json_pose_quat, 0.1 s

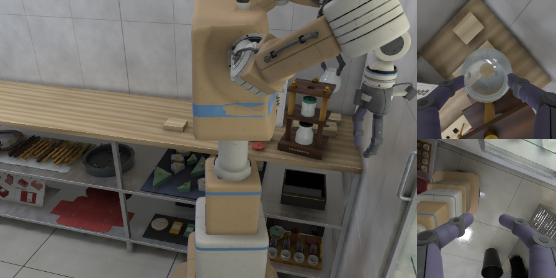R 265 -331 421, 0 0 -100, 3 -100 0, 33, tips 0 -25 146, 0 24 147. L 461 485 314, 22 14 -97, 56 -83 1, 49, tips 0 33 146, 0 -33 146. Base. Camera -87 -1032 838, 1 87 -49, 100 -1 0
{"right": {"position": [0.265, -0.331, 0.421], "rotation": [0.001, -1.000, -0.017, 0.000], "gripper": 0.033, "thumb": [0.000, -0.025, 0.146], "index": [0.000, 0.024, 0.147]}, "left": {"position": [0.461, 0.485, 0.314], "rotation": [0.035, -0.948, -0.288, -0.127], "gripper": 0.049, "thumb": [0.000, 0.033, 0.146], "index": [0.000, -0.033, 0.146]}, "base": [0.000, 0.000, 0.000]}

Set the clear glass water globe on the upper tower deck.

{"right": {"rotation": [0.002, -1.000, -0.016, -0.001], "thumb": [0.000, -0.026, 0.146]}, "left": {"position": [0.453, 0.476, 0.371], "rotation": [0.039, -0.942, -0.309, -0.122], "gripper": 0.034, "thumb": [0.000, 0.011, 0.140], "index": [0.000, -0.002, 0.136]}}
